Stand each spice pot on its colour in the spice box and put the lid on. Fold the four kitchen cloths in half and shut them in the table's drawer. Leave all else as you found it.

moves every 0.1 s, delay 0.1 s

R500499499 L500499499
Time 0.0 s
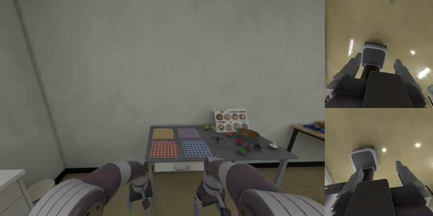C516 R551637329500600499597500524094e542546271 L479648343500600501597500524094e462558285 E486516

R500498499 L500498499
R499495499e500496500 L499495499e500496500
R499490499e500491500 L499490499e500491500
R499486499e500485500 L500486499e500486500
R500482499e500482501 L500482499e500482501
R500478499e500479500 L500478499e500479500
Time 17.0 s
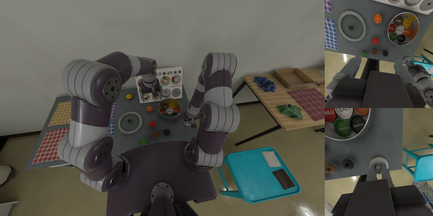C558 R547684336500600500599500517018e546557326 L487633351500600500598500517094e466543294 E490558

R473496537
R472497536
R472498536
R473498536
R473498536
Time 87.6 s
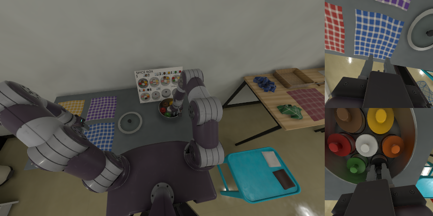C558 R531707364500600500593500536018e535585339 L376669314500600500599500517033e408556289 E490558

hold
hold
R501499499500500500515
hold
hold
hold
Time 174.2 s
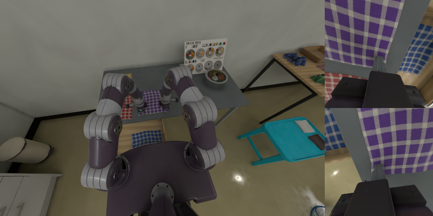C558 R509696367500600501482499598000e520578334 L462695362500600501517501402000e459579325 E490558

hold
hold
R501496497 L500497496
R500490497499500500510 L500490496499500500510
R499483501500500500506 L500483501500500500506
R499481506500500500527 L499481506500500500521
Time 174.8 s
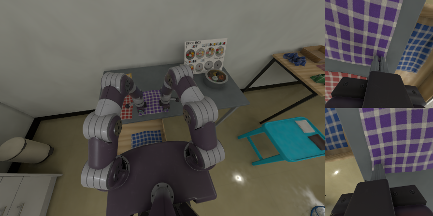C558 R509692367500600500482500598008e521575333 L462692361500600501517500402002e459576324 E490558

R498486515 L498487515
R496494523500500500540 L497494523500500500540
R496499527500500500525 L497499528500500500525
R496499529500500500521 L497500529500500500514
R496498528 L497499528
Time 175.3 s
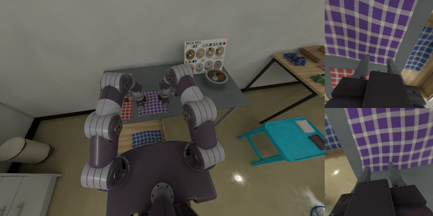C558 R507689378500600500482500598065e521578336 L461688373500600500517500402064e457580327 E490558

R496499527 L496499528
R496502525 L496501526
R496505522 L497505523
R498510514 L499511514
R499515506 L500516506
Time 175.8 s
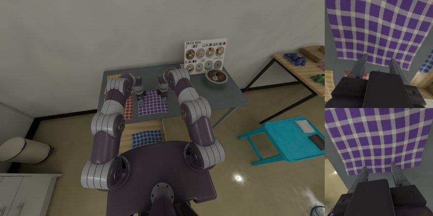C558 R505691391500600499482501598065e521588341 L459691386500600500517500402064e456591331 E490558

R500515501 L500515501
R500511499 L500511499
hold
R500501499 L500502498
hold
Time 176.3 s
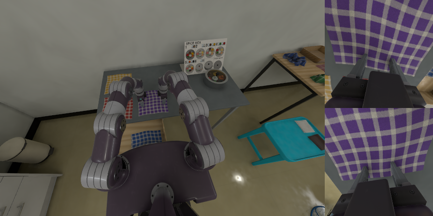C558 R505696392500600500482500598065e521592343 L459695387500600501517501402064e456595332 E490558

hold
R500501499500500500492 L500502498499500500492
hold
hold
hold
R500501500501500500495 L500502498500500500496
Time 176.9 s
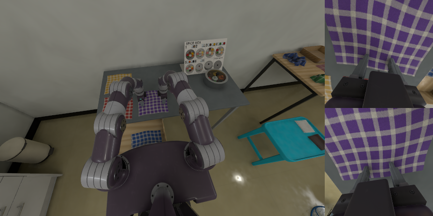C558 R505696391500600499482501598057e521592343 L459695387500600501517501402057e456595332 E490558

hold
hold
R500501500501500501493 L500503498499500500492
hold
hold
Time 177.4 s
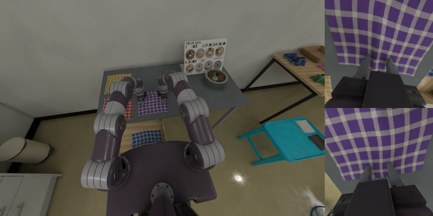C558 R505696392500600500482500598047e521592343 L459695387500600501517501402046e456596333 E490558

R500501500500500500500
R500501500500500500494 L500503498500500500495
hold
hold
hold
